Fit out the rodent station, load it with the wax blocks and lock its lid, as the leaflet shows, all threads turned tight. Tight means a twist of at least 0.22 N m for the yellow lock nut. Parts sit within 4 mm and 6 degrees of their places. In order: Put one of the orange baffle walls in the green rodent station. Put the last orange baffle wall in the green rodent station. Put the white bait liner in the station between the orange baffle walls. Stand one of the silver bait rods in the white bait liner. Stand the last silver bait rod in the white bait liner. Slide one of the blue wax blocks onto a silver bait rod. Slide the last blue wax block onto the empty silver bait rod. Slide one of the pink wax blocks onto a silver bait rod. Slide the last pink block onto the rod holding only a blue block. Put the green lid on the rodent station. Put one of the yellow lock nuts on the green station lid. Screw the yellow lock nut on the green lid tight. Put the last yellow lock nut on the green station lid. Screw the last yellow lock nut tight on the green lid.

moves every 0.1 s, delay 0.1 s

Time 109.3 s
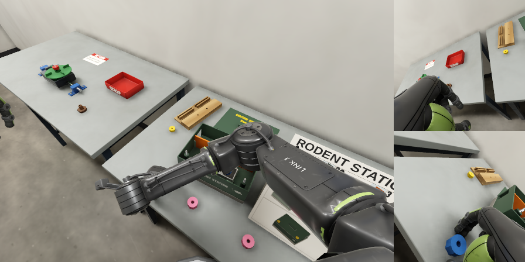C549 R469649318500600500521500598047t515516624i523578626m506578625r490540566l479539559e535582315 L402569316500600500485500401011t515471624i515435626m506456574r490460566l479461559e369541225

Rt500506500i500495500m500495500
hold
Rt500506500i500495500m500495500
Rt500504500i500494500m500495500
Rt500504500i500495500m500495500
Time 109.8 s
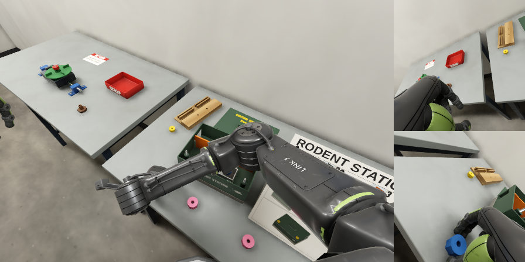C549 R469649318500600500521500598037t515521624i523573626m506573625r490540566l479539559e535582315 L402569316500600500485500401011t515471624i515435626m506456574r490460566l479461559e369541225

Rt500504500i500494500m500495500
Rt500504500i500494500m500495500
Rt500499500i500499500m500495500
Rm500495500
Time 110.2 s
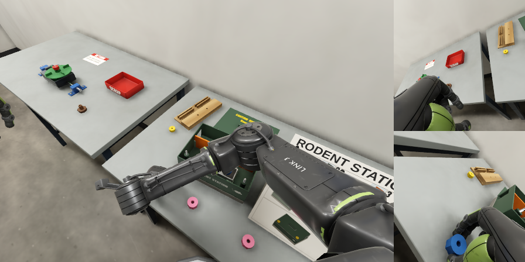C549 R469649318500600500521500598028t515524625i524567626m506567625r490540566l479539559e535582315 L402569316500600500485500401011t515471624i515435626m506456574r490460566l479461559e369541225

Rt501506499i500496499m500499499
Rt501513497i500493498m500498498r500500498l500501498
Rt501512498i500494499m500499499r500500497l501500497
Rt501511498m500497499l501500497
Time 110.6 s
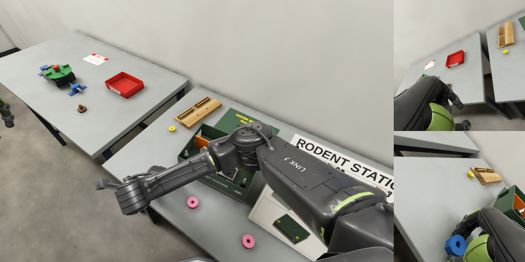C549 R469649318500600500521500598027t515524624i524566626m507566625r490540566l479539559e535582315 L402569316500600500485500401011t515471624i515435626m506456574r490460566l479461559e369541225

Rt501511498i499493499r500500497l501500498
R501498499i499492498m499496499r500500497l500500498
R501495499t501511498l500500498
R501491499r500500497l500500498
